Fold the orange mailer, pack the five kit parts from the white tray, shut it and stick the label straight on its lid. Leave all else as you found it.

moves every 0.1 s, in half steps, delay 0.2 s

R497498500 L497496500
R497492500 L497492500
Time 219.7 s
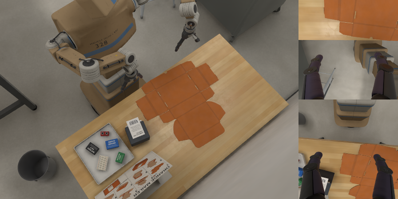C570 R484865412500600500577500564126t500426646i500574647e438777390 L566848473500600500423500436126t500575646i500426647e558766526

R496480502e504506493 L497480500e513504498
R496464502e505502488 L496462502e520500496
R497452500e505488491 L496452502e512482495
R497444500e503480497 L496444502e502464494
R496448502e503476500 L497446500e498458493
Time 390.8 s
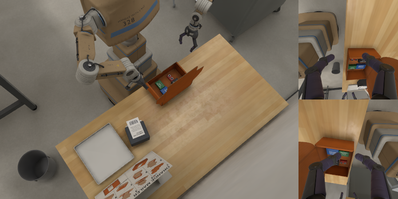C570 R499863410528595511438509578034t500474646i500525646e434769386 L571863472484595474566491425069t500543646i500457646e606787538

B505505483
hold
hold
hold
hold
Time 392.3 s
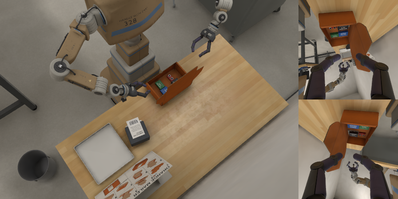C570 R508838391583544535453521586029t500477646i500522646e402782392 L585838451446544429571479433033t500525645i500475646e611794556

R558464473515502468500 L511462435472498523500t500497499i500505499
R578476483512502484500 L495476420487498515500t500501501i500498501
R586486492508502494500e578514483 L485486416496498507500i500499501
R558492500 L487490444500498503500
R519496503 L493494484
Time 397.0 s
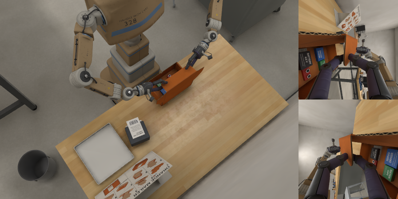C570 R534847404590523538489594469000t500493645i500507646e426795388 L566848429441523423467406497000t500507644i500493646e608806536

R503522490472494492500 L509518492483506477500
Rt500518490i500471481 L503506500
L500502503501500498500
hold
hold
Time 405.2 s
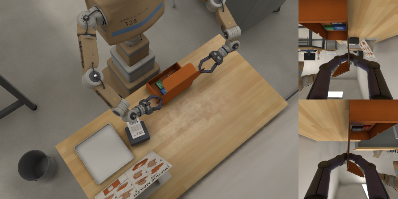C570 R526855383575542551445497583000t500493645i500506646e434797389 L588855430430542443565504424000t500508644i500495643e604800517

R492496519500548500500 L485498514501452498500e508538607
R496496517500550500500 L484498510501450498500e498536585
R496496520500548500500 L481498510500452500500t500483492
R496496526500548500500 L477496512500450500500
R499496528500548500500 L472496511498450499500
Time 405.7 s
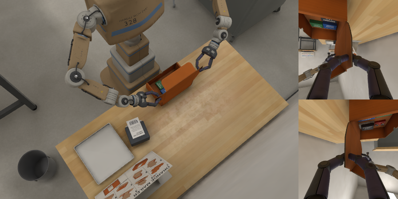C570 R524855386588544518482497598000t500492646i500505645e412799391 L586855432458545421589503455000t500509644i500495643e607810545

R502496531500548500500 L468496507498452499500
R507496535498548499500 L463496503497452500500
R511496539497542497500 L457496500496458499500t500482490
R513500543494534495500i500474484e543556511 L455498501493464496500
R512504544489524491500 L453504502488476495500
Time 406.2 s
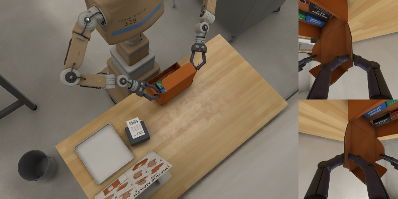C570 R524854393586544474529498596000t500492646i500505645e411807394 L579854434501544410600501501000t500509645i500496643e602820550

R508510543485512487500 L455508506484486491500
R500516543479506485500 L460516513479494485500
R495520540474504481500i500471482 L465522520474496481500
R491522538473502482500 L470524522476498482500i500524485
R490524533475498483500 L472526521479500482500
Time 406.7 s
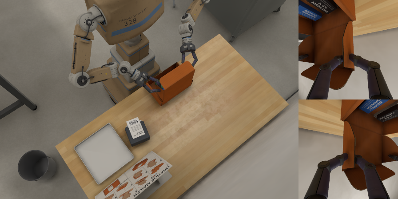C570 R524856401585532459542505591000t500493645i500507647e417827403 L571856436515531406599494514000t500508644i500494644e588837552

R490528531481494489500 L476528519483504486500
R488530529485492493500 L477532520489506488500t500484492
R489532528485492495500 L479534519492508491500
R491534526487490497500t500518491i500469480 L480534517492510491500e495504506
R492536525487488497500 L483536517494510489500
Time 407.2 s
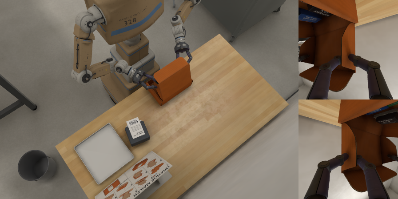C570 R520862408589514456542516590000t500493644i500507647e415835412 L565862443517513402597483515000t500508643i500493645e580842558

R493536520487488497500 L485536514495510490500
R493538520487488497500 L484538515495512490500t500485493i500526483
R493536520489488498500t500514494i500476486e506508508 L485534514495512490500t500489495i500520488
R497522516493490499500t500505498i500491496 L488520508497508495500t500496499i500507497
Rt500499500i500501500 Lt500501500i500499500
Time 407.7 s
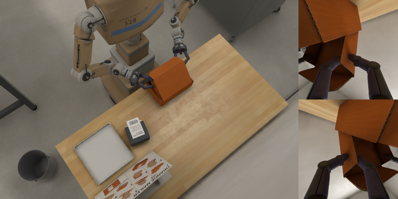C570 R516871412592506461536524590000t500493644i500507647e415839416 L563872447511506401596475509000t500508643i500493645e579843560

Rt500497500i500503500 Lt500503500i500497500
Rt500495500i500505499 L493498499t500505500i500495499
Rt500489500i500511498 Lt500508501i500491500
Rt500488500i500510499 Lt500509502
Rt500489501i500506500 Lt500508502
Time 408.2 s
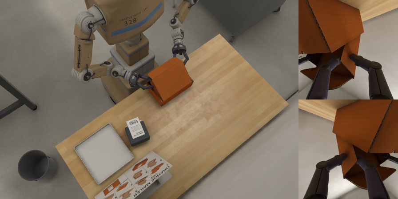C570 R516873413593505464534526591011t500485645i500512647e415839416 L562874448508505400596474507011t500515644i500488645e578843560

Rt500494500 Lt500505501i500498501
Rt500502500 Lt500503501
Rt500505500 Lt500500501
Rt500506501 Lt500497500
Lt500495499
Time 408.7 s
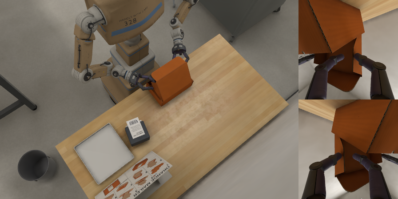C570 R516874414593505465533526591024t500478646i500519647e415839416 L561874448508505400596474506025t500524647i500482647e578843559

Lt500495499
hold
Rt500502499 L500498500t500496499
L501500498t500496499
Lt500496499
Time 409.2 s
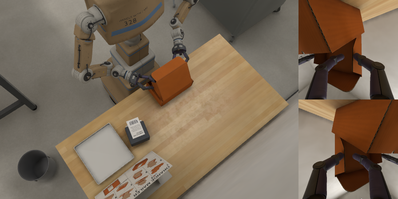C570 R516874414593505465533526591021t500481647i500519647e415839416 L562874448508505400596474507021t500520646i500482647e578843559

hold
hold
Rt500502499
R489494506 L497494513
R470488516 L493488533
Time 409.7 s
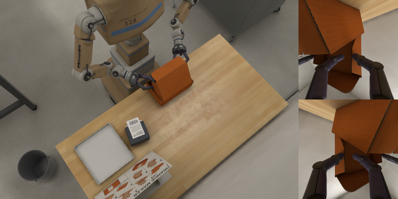C570 R516874414593505465533526591021t500481646i500519647e415839416 L562874447508505400596474507019t500518646i500482647e578843559

R456484518t500491500i500509500 L495484549t500510500i500490500
R451486508t500489501 L505484549t500512500
R453488494 L520488544
R454492479t500496500 L533492539t500504500
R453494472 L540494537
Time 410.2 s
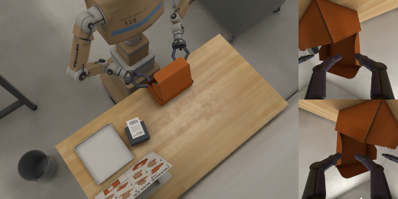C570 R504871415593505465533526591038t500472646i500527647e406835415 L564871459508505400596474506038t500528646i500473647e581838568

R454494474 L540492537
R464494480e469482500 L529494528
R481496492 L514496515
hold
hold
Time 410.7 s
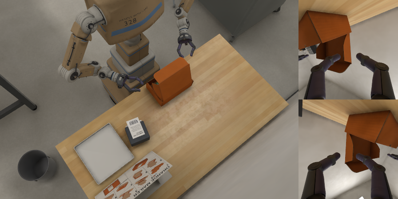C570 R496870409593505465533526591039t500472646i500527647e398830414 L572870466508505400596474506039t500528646i500472647e586832573

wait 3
R500498500
hold
R500498500
hold
hold
R501492493478484513500t500494500i500506500 L500466500511516502500t500506500i500494500
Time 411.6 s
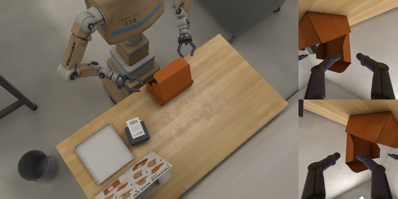C570 R496870409593505465533526591039t500472646i500527647e398830414 L572870466508505400596474507039t500528646i500472647e586832573

R503486484458468527500t500483500i500518500 L501434498523532504500t500518500i500482500
R504484480450460534500t500476500i500525500 L503422497529538504500t500519500i500481500
R504484480450458534500 L498424496530540505500
R501484480450458534500 L492436488532544506500
R501482480450460534500 L487450475534548506500
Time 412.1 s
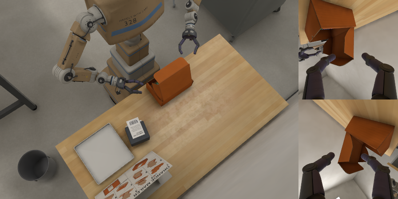C570 R498867405597520489496563577085t500449646i500550647e394815404 L571855464479526406594480473076t500547646i500454647e600810576

R503482481450460534500 L486460464536548504500
R506482484450458534500 L486464459539548504500e535484407
R507482482452458535500 L484466457539548504500e533484378
R506480481452460535500 L481466455537548506500
R504480483449460535500 L474472454533542505500
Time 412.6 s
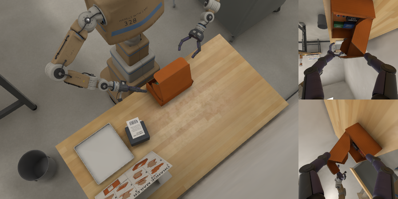C570 R499864401589545507456582537090t500447646i500553647e392797398 L566847455445548432577498436078t500548646i500453647e609802558

R506482484449458535500e543454471 L466482457527532502500
R507482485450458534500e553450469 L454498461516518500500
R509480487450460534500 L446512462
R509480487449460535500 L442520463
R509482487449460535500 L448520466500500500500
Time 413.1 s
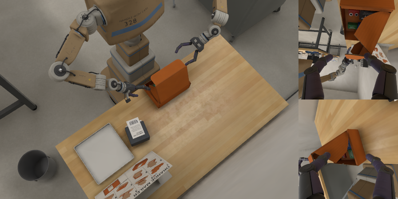C570 R500861395564576507428564472089t500448646i500553647e402785392 L554846443430557457559514420079t500548646i500453647e609800530

R512484489450460534500t500498500 L467510477
R519486484454464532500t500497500
R545500463472478521500t500496500 L497496503
R573514439 Lt500500501
R588520428t500496500e598512500
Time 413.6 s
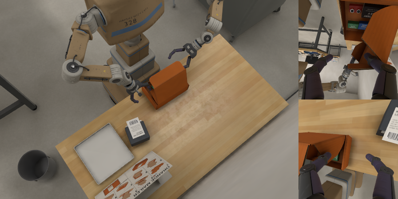C570 R505859388545589493430530435088t500448646i500553647e423775388 L549849439429557458559514421079t500548646i500453647e606803524

R593520438t500496500e603514506
R596516493 Lt500499500
R600516546t500495500
R601512573
R603512580t500496499
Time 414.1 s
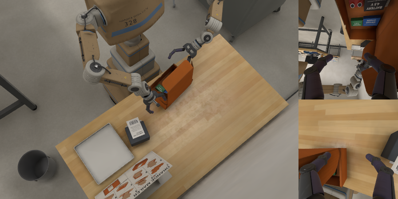C570 R529864380544590493430529435090t500447646i500553647e448778390 L549849439429556457559514421079t500548647i500453647e606803524

R603516580
R598518573498500499500t500500499
R593536570
R581556559t500503500
R551562536
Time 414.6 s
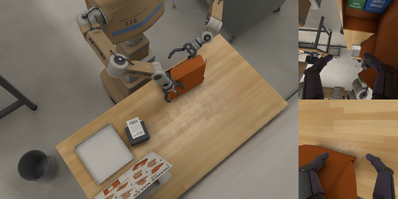C570 R555870399543590493430529434093t500444645i500553647e474785403 L549849439429557457559514421078t500548646i500453647e606803524

R519558511
R504556501
R497568500t500501501 Lt500500499
R495578506
R505500497500498500500t500501501i500501500 Lt500501499
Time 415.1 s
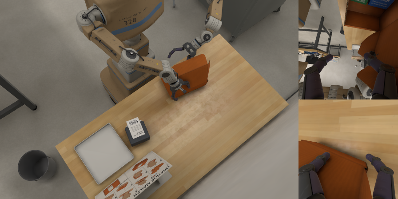C570 R562878403543590493429529436092t500445645i500553647e483792413 L548848440429556457559513420078t500548646i500453647e606803524

hold
R496480505
R492498506498500496500 Lt500500501
hold
hold
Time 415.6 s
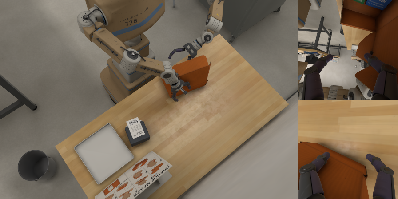C570 R563879402543590493429529436091t500446646i500554647e483792412 L549848439429557457559514420079t500549646i500453647e606803524

R500488482t500502500i500497500 L495500525t500499500
R500476460t500507500i500490500 L492502549t500494500i500506500
R496470452t500510500 L495504559500498500500t500489500i500512500
R487470457500506500500t500510500i500489500 L501504554497496500500t500489500i500512500
R453466462498520499500t500507500i500489500 L521508547492482501500t500490500i500512500
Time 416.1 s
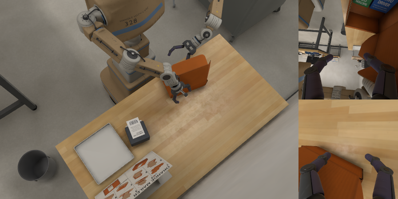C570 R564874394543590493429529436076t500453646i500545647e483790412 L548849449430556456560513421065t500541646i500460647e608804532

R418458472497530497500t500505500i500488500e419476425 L541510535486468498500t500489500i500512500
R400452478498530496500t500504500i500488500 L549510532483462498500t500488500i500512500
R395456484500522497500t500507500i500488500 L552512532481460497500t500488500i500511500
R391466488500512500500t500511500i500487500 L554512533481460497500t500494498i500509498
R390474493t500512500i500494500 L554512533483460498500t500496500i500504500
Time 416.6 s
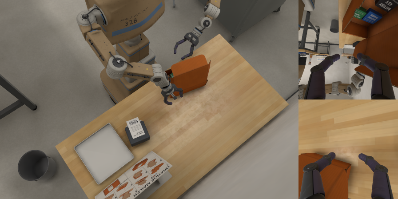C570 R541864387543589482417530452050t500462647i500529647e463784396 L561853457449550430581502442032t500524646i500476647e608805558

R389476494t500513500i500494500 L552512532482460500500t500492498i500511497
R390476496503502500500t500505499i500492498 L547512528481462497500t500498501i500500501
R408482503518514489500t500512496i500479493 L528506516489476498500t500494498i500510497
R423490510534526479500t500504499i500495499 L510500506t500503501i500496501
R437496515545534473500t500511497i500490496
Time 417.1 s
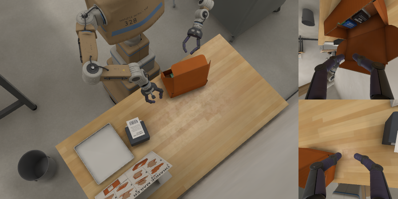C570 R517858386545588483416535458024t500476645i500517645e434780387 L573855464472541413594495467020t500519645i500483646e603803575

R445498518549540468500t500498502i500510503 L497498500i500494502
R446498520550542466500
R445496521550542466500
R445496521551542465500
R449498519547538467500i500502501
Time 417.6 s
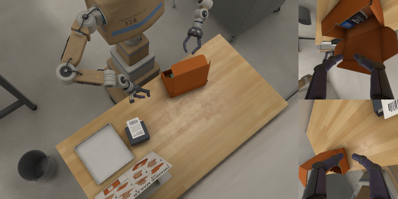C570 R501857391568573500428567517024t500479646i500520646e403789392 L573855464472540413595495468025t500521646i500479647e603803575

R468498512528522479500
R489498504509508492500
hold
hold
B500501499
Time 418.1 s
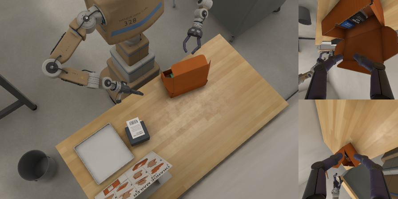C570 R496857393577564501440570539026t500479646i500521647e390791399 L573855463472540413595495468025t500521646i500479647e603803575

B501509494
B502523485
B504538476
B505548470
B506552467
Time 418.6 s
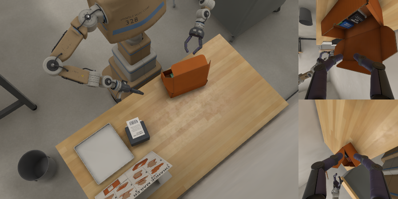C570 R498857397577564498442570541026t500479646i500521647e394791407 L579855464469540414593495464025t500521646i500479647e614803575

B506549469
B504540475
B502525484
hold
hold
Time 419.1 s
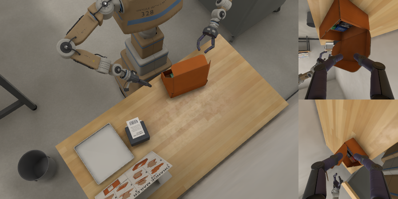C570 R508857408576565490446570547026t500479646i500521647e404791428 L595855467460540417589496455025t500521646i500479647e639803572

hold
hold
hold
hold
hold
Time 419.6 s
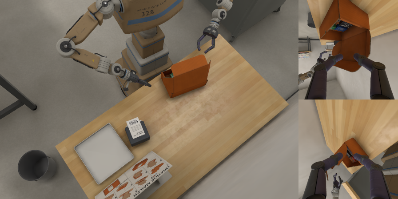C570 R507857407576564490446570547026t500479646i500521647e404791428 L594855466460540418589495455025t500521646i500479647e640803572

hold
R508506512513518485500 L531510485487494497500
R519514524527536468500 L563522470475486495500t500499500i500502500
R522518530534542463500 L571528463471484494500i500501500
R522516530533542462500 L562522458472486492500
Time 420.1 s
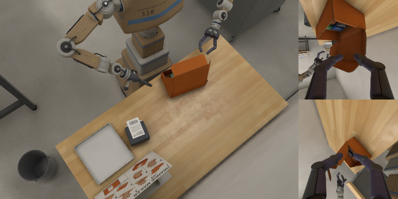C570 R510859409581557486460570559026t500479646i500521647e403794430 L601858463465534413591490459025t500521646i500479647e639806572

R522516530531542464500 L526506454484490494500
R522516530533544462500 L492494448t500496500i500504500
R522516530534544461500 L478488449t500495498i500508497
R522518530533544462500 L477488456t500497500i500503500
R522518530533544462500 L480488459t500494498i500510497
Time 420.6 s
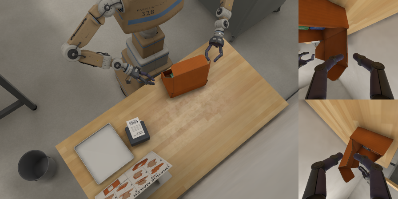C570 R517863416588535468511551585026t500479646i500521647e407810432 L607859449472523407593482467018t500518646i500483646e636816564

R523516528531544464500t500501500i500498500 L483488464500500500500t500502501i500498501
R529512522527538468500i500499500e560588538 L487490478t500495498i500508497
R534506513522530474500t500505500i500495500 Lt500502502i500496502
R539496497512518486500t500506498i500492497 Lt500501501
R546488484504508495500t500503500i500497500
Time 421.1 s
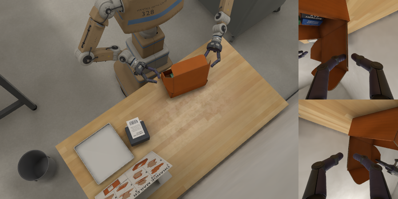C570 R525867421580521445553516583021t500481646i500518647e420833441 L603858442472523407593482468009t500514645i500488645e635819558

R544486477t500506498i500490497 Li500497501
R537488479t500498501i500502501
R534488482t500505498i500492497
R533488483t500502501i500499501 Lt500495500i500505500
R519492490i500498501
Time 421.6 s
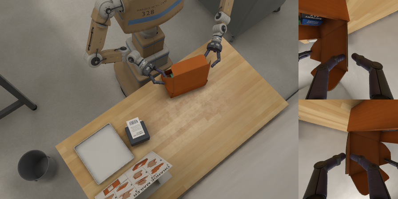C570 R535864415579521443555515582011t500485645i500513645e430836439 L603858442472523407593482468015t500516646i500484647e635819558

Rt500501501i500500502 Lt500495500i500506500
Rt500503501i500498501 Lt500495500i500506500
Rt500504500i500496500 Lt500495500i500506500
Rt500504500i500496500 Lt500495500i500506500
Rt500499500i500495500 Lt500497498i500506497
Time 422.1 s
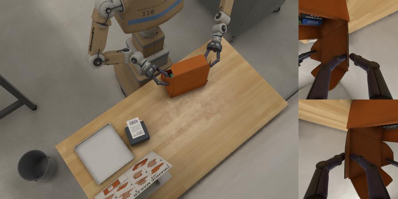C570 R538864414579521443555515582003t500489646i500509646e431836438 L603858442472523407593482468001t500509646i500491647e635819558

R499496502t500503498i500496498 Lt500489494i500518490
Rt500512495i500485492 Lt500482489i500528482
Rt500520490i500476485 Lt500480488i500529481
Rt500521489i500473483 Lt500480489i500529482
Ri500472483
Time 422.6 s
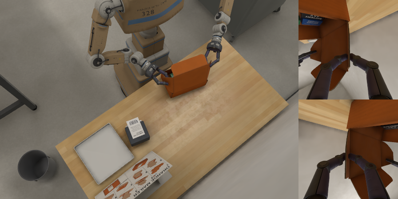C570 R538863414579521443555515582000t500492645i500506646e431836438 L603858442472523407593482467000t500507645i500494646e635819558

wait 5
L499498504
hold
hold
L499496502
R500498503500502500500 L497496500500498500500
R510494506506508500500 L489494498503484505500
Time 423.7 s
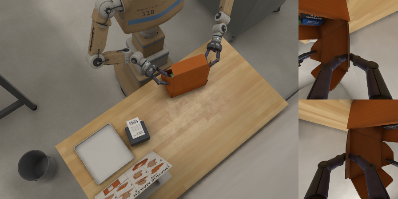C570 R538863414579521443555515582000t500493645i500506645e431836438 L603858442472523407593482467000t500507645i500494646e635819558

R521492513511514499500 L479494497505470510500
R524496518507514498500 L470494498505470510500
R522502524500510497500 L466498497502478507500
R515510526491508495500e538526530 L463502500495486503500
R508516525487504494500e528522529 L465508507489490498500
